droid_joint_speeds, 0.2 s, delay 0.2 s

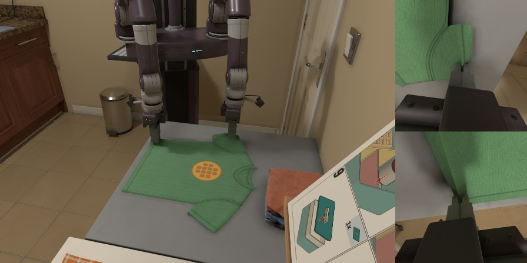R joints -10 49 30 93 -1 8 -58, 412 -125 830, 0 0 -100, 94 -34 0, 5. L joints -5 48 30 88 0 14 -106, 439 159 843, 0 0 -100, -94 35 0, 4. Torso joints 792. Base. Camera 1300 -109 1424, -83 13 -54, 15 99 1

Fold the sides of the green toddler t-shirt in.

[0.02, -0.12, -0.04, 0.07, 0.09, 0.13, -0.18, 0.93, -0.01, -0.20, -0.04, 0.12, 0.00, 0.13, 0.09, 0.99, 0.000, 0.000, 0.000, 0.00]
